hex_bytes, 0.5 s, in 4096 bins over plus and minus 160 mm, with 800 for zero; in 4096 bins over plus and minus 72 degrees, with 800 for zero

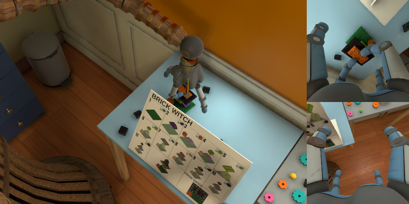R 169 962 93, 45 87 20, -15 29 -94, 195, tips 0 -110 179, 109 0 179, 0 109 179, -109 0 179. L 110 1112 705, -2 100 0, -76 -2 -65, 24, tips 0 24 163, 116 0 177, 0 -20 163, -116 0 176. Base. Camera 1198, -2 86 51, 100 2 0

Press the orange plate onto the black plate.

7FE8027FC8008008000008008008008008008008008008008008008008007FF887800800800F34800800800800800800800800800800800800800800800
